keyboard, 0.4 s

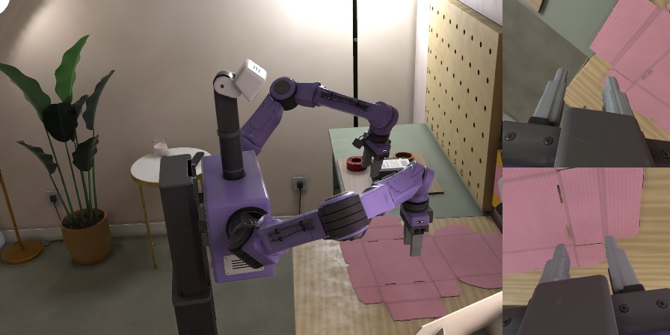R 366 899 1353, -1 100 4, 7 4 -100, 44. L 327 855 1764, -15 96 22, 36 26 -90, 44. Base. Camera 1063, -4 42 91, 100 8 0

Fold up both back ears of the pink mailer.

R> d71 f58 s5 i2 e1 L> d72 f72 s33 k10 e11 l4
